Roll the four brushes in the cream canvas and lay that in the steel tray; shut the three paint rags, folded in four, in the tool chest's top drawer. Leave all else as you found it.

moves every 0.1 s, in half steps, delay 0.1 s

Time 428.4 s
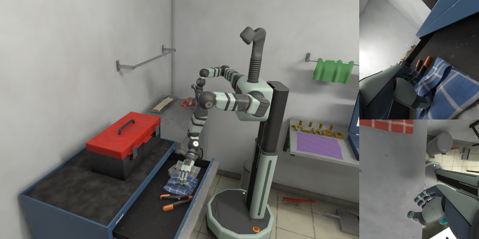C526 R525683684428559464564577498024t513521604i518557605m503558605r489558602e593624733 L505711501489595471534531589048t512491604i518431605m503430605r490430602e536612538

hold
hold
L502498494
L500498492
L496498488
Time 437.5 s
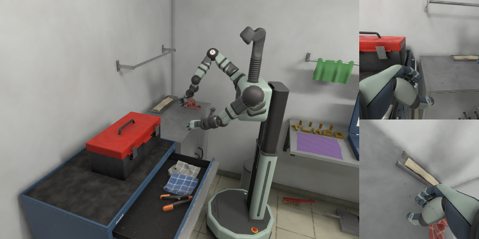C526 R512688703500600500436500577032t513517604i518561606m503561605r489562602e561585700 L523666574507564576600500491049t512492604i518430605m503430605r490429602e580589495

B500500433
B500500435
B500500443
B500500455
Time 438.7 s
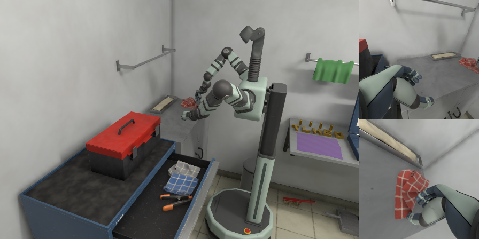C526 R542688730500600500458500591032t513517604i518561606m503561605r489562602e590585714 L518666602527564572594500465049t512492604i518430605m503430605r490429602e550589513

R504510499500512500500t500503500m500499500r500497500
R503516497500518500500t500508499i500495499m500498500
R503520497500524500500t500501500i500499500m500499500r500499500
R506524498500528500500
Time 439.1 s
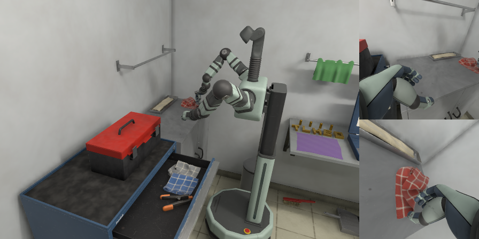C526 R542692730500600500470500596024t513522604i518558605m503560605r489559602e585588712 L518666602527564572594500465049t512492604i518430605m503430605r490429602e550589513

R506524498500528500500
R506522498500526500500
R504522499500526500500
R504522499500522500500
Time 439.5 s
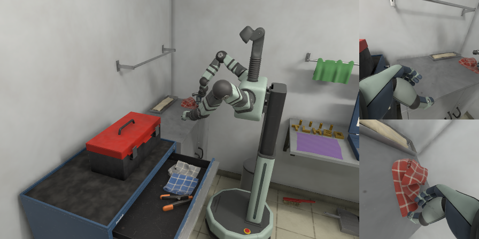C526 R542696729500600500488500599027t513520604i518559605m503559605r489559602e580592709 L518666602527564572594500465049t512492604i518430605m503430605r490429602e550589513

R504520500500514500500
R505518502500508500500
R505516502
R503514501
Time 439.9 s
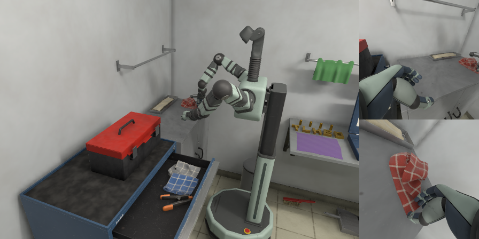C526 R543701730500600500498500600027t513520604i518559605m503559605r489559602e576597708 L518666602527564572594500465049t512492604i518430605m503430605r490429602e550589513

R503512501
R503512501
R503510501
R503508501
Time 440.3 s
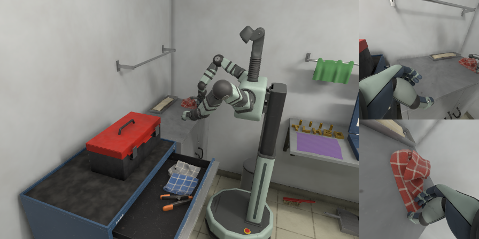C526 R543704730500600500498500600027t513520604i518559605m503559605r489559602e575598708 L518666602527564572594500465049t512492604i518430605m503430605r490429602e550589513

R503506501
hold
Ri500501500
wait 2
Rt500503500i500497500m500497500r500496500
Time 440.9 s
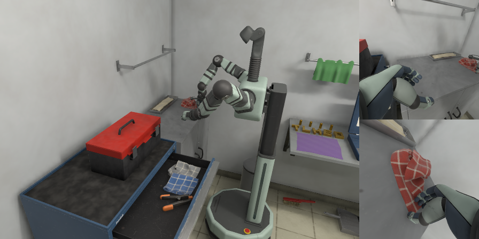C526 R543704730500600500498500600027t513519604i518558605m503559605r489559602e574599708 L518666602527564572594500465049t512492604i518430605m503430605r490429602e550589513

Rt500505500i500496500m500496500r500495500
Ri500496500m500496500r500494500
Rt500504500i500496500m500496500r500494500
Rt500504500i500496500m500496500r500494500
Rt500504500i500496500m500496500r500494500
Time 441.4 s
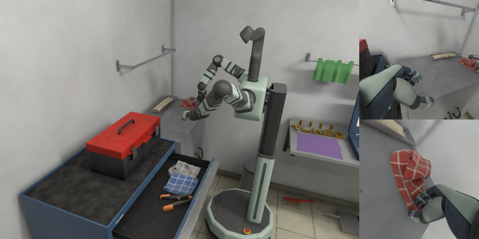C526 R543704730500600500498500600018t513524604i518554605m503554605r489553602e574599708 L518666602527564572594500465049t512492604i518430605m503430605r490429602e550589513

Rt500504500i500496500m500496500r500494500
Rt500504500i500496500m500496500r500494500
Rt500504500i500496500m500496500r500494500
Rt500505500i500496500m500496500r500494500
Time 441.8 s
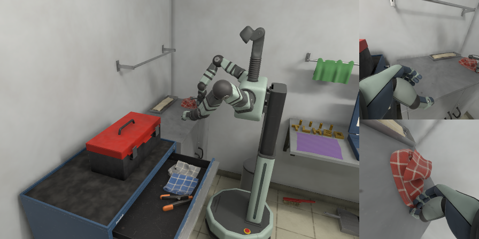C526 R543704730500600500498500600007t513529605i518549605m503549605r489545603e574599708 L518666602527564572594500465049t512492604i518430605m503430605r490429602e550589513

Rt500505500i500496500m500496500r500494499
Rt500505500i500495500m500496500
Rt500507500i500495500m500495500
Rt499505500i500494499m500495500
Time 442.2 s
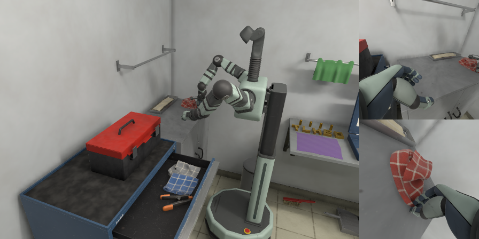C526 R543704730500600500498500600002t513531606i518545606m503546606r489538602e574599708 L518666602527564572594500465049t512492604i518430605m503430605r490429602e550589513

Rt500502499i500493498m500494500
Ri500497499m500494499
Rt500515496i499493498m501497498
Rt501525492i499490496m501496497
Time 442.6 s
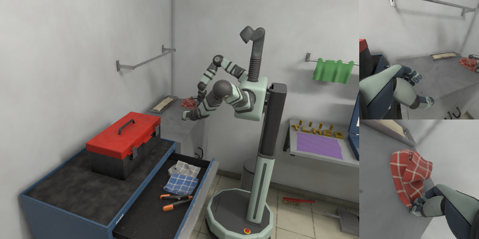C526 R543704730500600500498500600000t513529606i518542605m503541606r489538602e574599708 L518666602527564572594500465049t512492604i518430605m503430605r490429602e550589513

Rt502531488i498487494m501495496
Rt502529488
Rt502529488m501493496
hold
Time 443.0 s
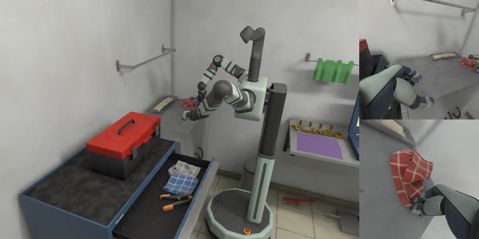C526 R543704730500600500498500600000t513533606i521543606m503542605r489538602e574599708 L518666602527564572594500465049t512492604i518430605m503430605r490429602e550589513

hold
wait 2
Ri495485493m499492496
hold
hold
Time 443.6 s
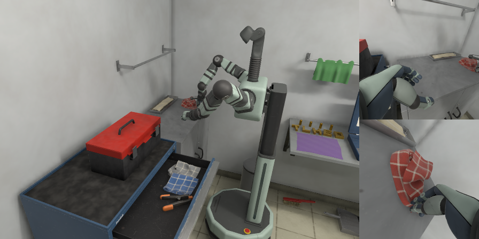C526 R543704730500600500498500600000t513534606i520544606m503542605r489538602e574599708 L518666602527564572594500465049t512492604i518430605m503430605r490429602e550589513

Ri497484493
R504502500
R504498500i498483493
R504494499
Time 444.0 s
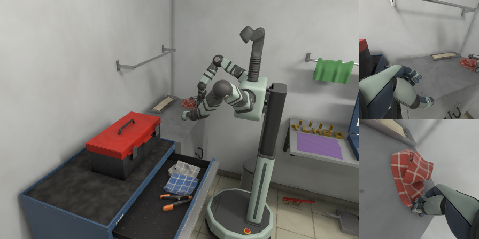C526 R543704730500600500498500600000t511535606i517544606m502542605r489538602e574599708 L518666602527564572594500465049t512492604i518430605m503430605r490429602e550589513

R502486499
R502480499m502493497
R501476497
R501476497
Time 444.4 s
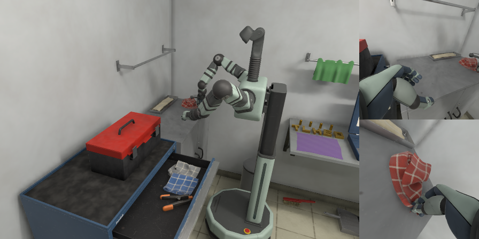C526 R543701730500600500498500600000t511534606i517544606m502542605r489538602e575597708 L518666602527564572594500465049t512492604i518430605m503430605r490429602e550589513

R499472498
R499472496
R499470496
R499472496
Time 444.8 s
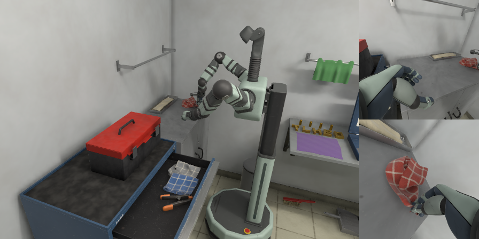C526 R542694729500600500498500600000t512534606i517544606m503542606r489538602e578592707 L518666602527564572594500465049t512492604i518430605m503430605r490429602e550589513

R499476496
R499484498
hold
hold
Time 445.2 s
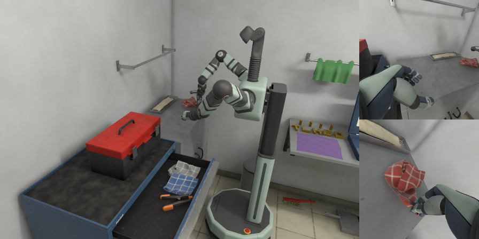C526 R542691728500600500498500600000t512534606i517544606m503542606r489538602e579590707 L518666602527564572594500465049t512492604i518430605m503430605r490429602e550589513

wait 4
R503500501
hold
hold
R500488500503496501500
R497476497503494501500
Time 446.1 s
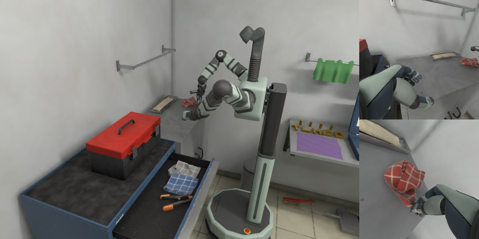C526 R541690729500600500497500600000t512534606i517544606m503542606r489538602e579589706 L518666602527564572594500465049t512492604i518430605m503430605r490429602e550589513

R493462492503492501500
R489452489504488500500
R489448487504486500500e515472490
R487446488504488500500e515474490
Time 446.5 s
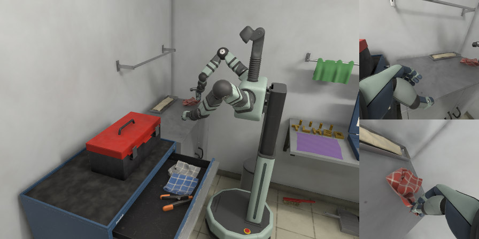C526 R539682727500600503490497599000t512534606i517544606m503542606r489538602e581585705 L518666602527564572594500465049t512492604i518430605m503430605r490429602e550589513

R487448490504488500500
R487448490504486500500
R487448490505486502500
R487446488507486502500
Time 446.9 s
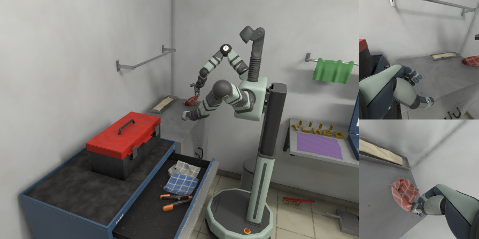C526 R536671725499600506480494598000t511534606i517544606m503542606r489538602e585578702 L518666602527564572594500465049t512492604i518430605m503430605r490429602e550589513

R487446484507484502500
R486446480508480503500
R483446479508478505500
R483448479508476505500
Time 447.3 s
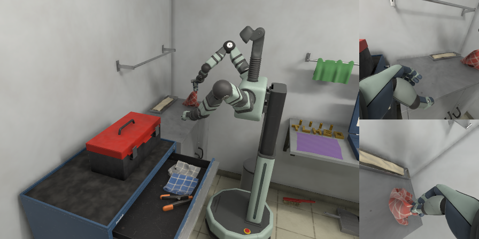C526 R532658720495599512466487593000t511534606i517543606m503542606r489538602e591570697 L518666602527564572594500465049t512492604i518430605m503430605r490429602e550589513

R483446479508476505500
R484446476508476505500
R484446476508474505500
R484446476509474507500
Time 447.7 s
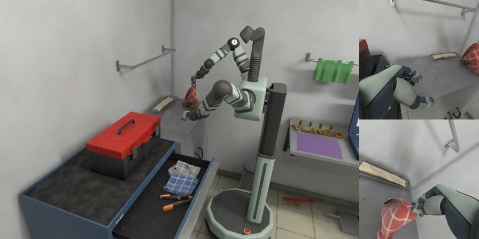C526 R528648716489598517452480585000t511534606i517543606m503542606r489538602e596566695 L518666602527564572594500465049t512492604i518430605m503430605r490429602e550589513

R485446478509476507500
R485448478510476505500e525490499
R484448476508476505500
R485448478507478508500
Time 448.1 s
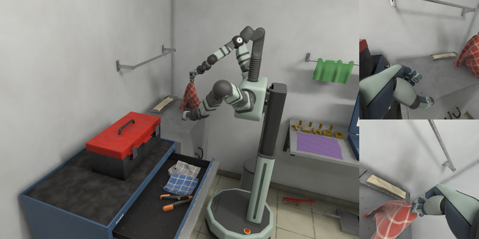C526 R524637711481596521438472573000t511534606i517543606m503542606r489538602e603563694 L518666602527564572594500465049t512492604i518430605m503430605r490429602e550589513

R487450477507478508500
R489452476507478508500
R491452476505480509500e524502517
R491452476505480509500e520510531
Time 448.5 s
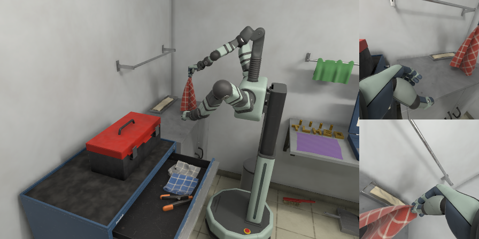C526 R520626706472593523429464560000t511534606i517543606m503542606r489538602e609560694 L518666602527564572594500465049t512492604i518430605m503430605r490429602e550589513

R491454478505480509500e517514534
R489456478505480509500e515516533
R489454476505478509500e512516532
R491454476505478507500e510518531
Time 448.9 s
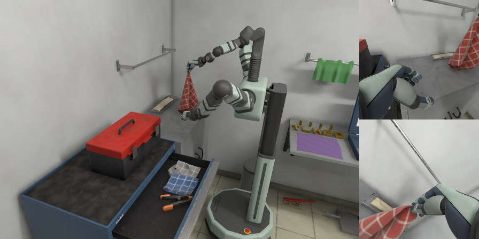C526 R517616700463591521423457547000t511534606i517542606m503542606r489538602e613563701 L518666602527564572594500465049t512492604i518430605m503430605r490429602e550589513

R491454476503480507500e507518529
R491454478504482509500e504520526
R493462481505484507500e502516521
R497474486504488505500e499512515
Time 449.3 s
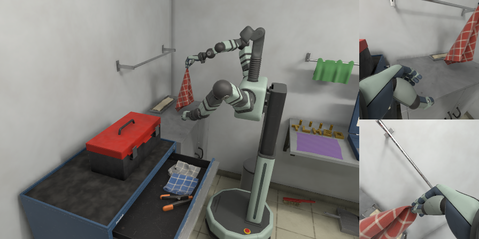C526 R515606695455588519419452534000t510534606i517542605m503542606r489538602e615567707 L518666602527564572594500465049t512492604i518430605m503430605r490429602e550589513

R499486492501494504500
hold
hold
R503498501
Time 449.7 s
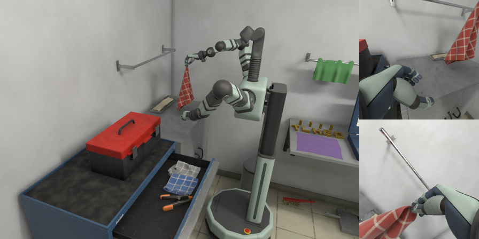C526 R514604694453587518419450531000t510534606i517542605m503542606r489538602e616568709 L518666602527564572594500465049t512492604i518430605m503430605r490429602e550589513

hold
hold
hold
hold
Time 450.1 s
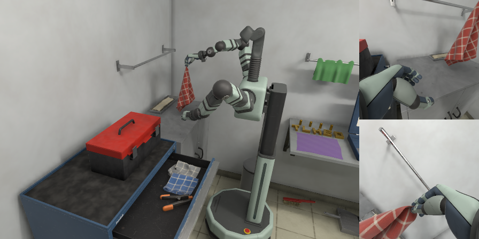C526 R514604694453587518419450531000t510534606i517542605m503542606r489538602e616568709 L518666602527564572594500465049t512492604i518430605m503430605r490429602e550589513

hold
hold
hold
hold
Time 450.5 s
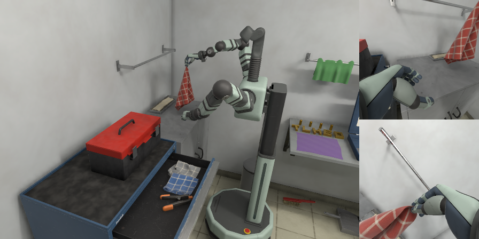C526 R514604694453587518419450531000t510534606i517542605m503542606r489538602e616568709 L518666602527564572594500465049t512492604i518430605m503430605r490429602e550589513

hold
hold
hold
hold
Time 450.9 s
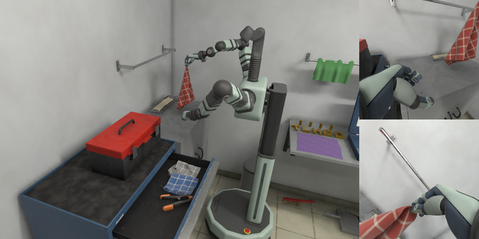C526 R514604694453587518419450531000t510534606i517542605m503542606r489538602e616568709 L518666602527564572594500465049t512492604i518430605m503430605r490429602e550589513

hold
hold
hold
hold
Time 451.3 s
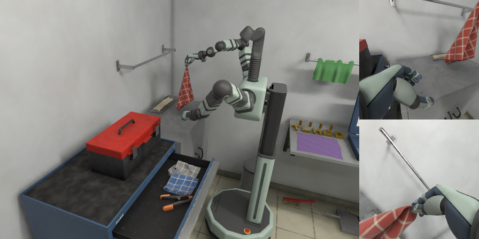C526 R514604694453587518419450531000t510534606i517542605m503542606r489538602e616568709 L518666602527564572594500465049t512492604i518430605m503430605r490429602e550589513

hold
hold
hold
hold
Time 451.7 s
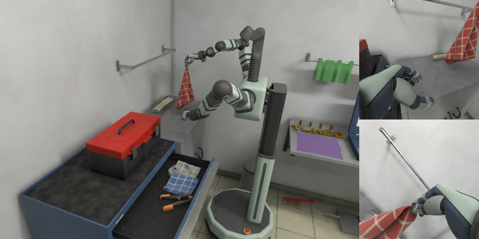C526 R514604694453587518419450531000t510534606i517542605m503542606r489538602e616568709 L518666602527564572594500465049t512492604i518430605m503430605r490429602e550589513

hold
hold
hold
hold
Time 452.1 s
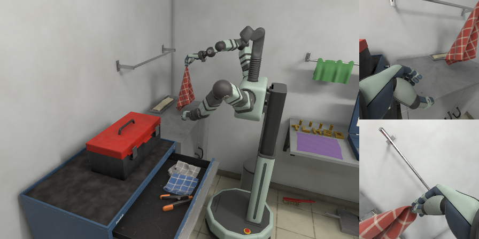C526 R514604694453587518419450531000t510534606i517542605m503542606r489538602e616568709 L518666602527564572594500465049t512492604i518430605m503430605r490429602e550589513

hold
hold
hold
hold
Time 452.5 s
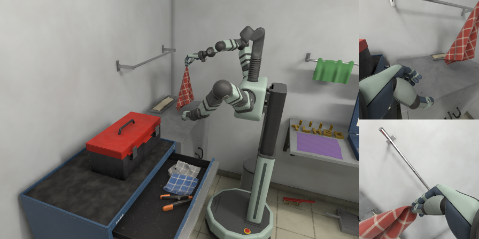C526 R514604694453587518419450531000t510534606i517542605m503542606r489538602e616568709 L518666602527564572594500465049t512492604i518430605m503430605r490429602e550589513

hold
hold
hold
hold
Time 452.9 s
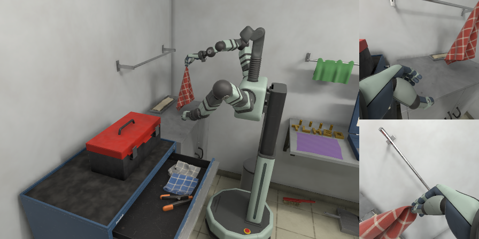C526 R514604694453587518419450531000t510534606i517542605m503542606r489538602e616568709 L518666602527564572594500465049t512492604i518430605m503430605r490429602e550589513

hold
hold
hold
hold
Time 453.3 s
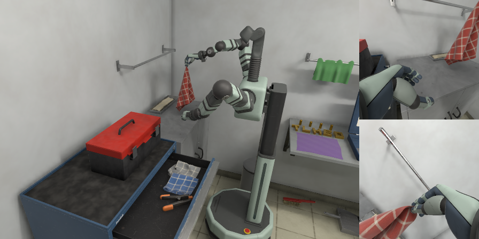C526 R514604694453587518419450531000t510534606i517542605m503542606r489538602e616568709 L518666602527564572594500465049t512492604i518430605m503430605r490429602e550589513

hold
hold
hold
hold
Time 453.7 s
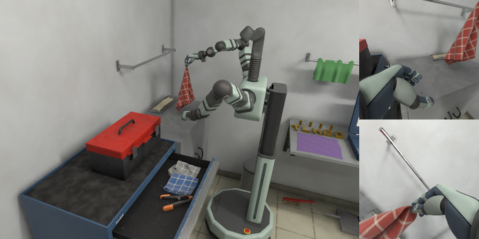C526 R514604694453587518419450531000t510534606i517542605m503542606r489538602e616568709 L518666602527564572594500465049t512492604i518430605m503430605r490429602e550589513

hold
hold
hold
hold
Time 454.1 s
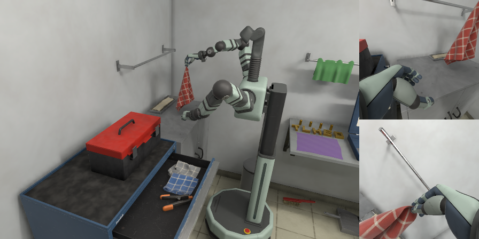C526 R514604694453587518419450531000t510534606i517542605m503542606r489538602e616568709 L518666602527564572594500465049t512492604i518430605m503430605r490429602e550589513

hold
hold
hold
hold
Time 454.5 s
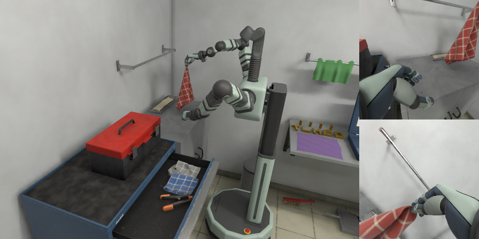C526 R514604694453587518419450531000t510534606i517542605m503542606r489538602e616568709 L518666602527564572594500465049t512492604i518430605m503430605r490429602e550589513

hold
hold
hold
hold
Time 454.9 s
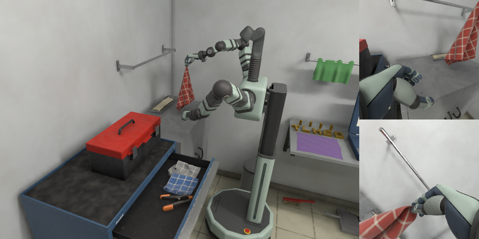C526 R514604694453587518419450531000t510534606i517542605m503542606r489538602e616568709 L518666602527564572594500465049t512492604i518430605m503430605r490429602e550589513

hold
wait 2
R504498499500494500500
R506498498501486502500e504524528
R506496498499480503500e508540544
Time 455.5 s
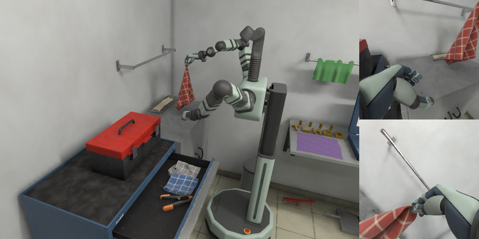C526 R514603693453587516418450528000t510534606i517542605m503542606r489538602e616568709 L518666602527564572594500465049t512492604i518430605m503430605r490429602e550589513

R504496500499474503500
R504494500500472504500
R507494497500472504500
R507494495500472504500
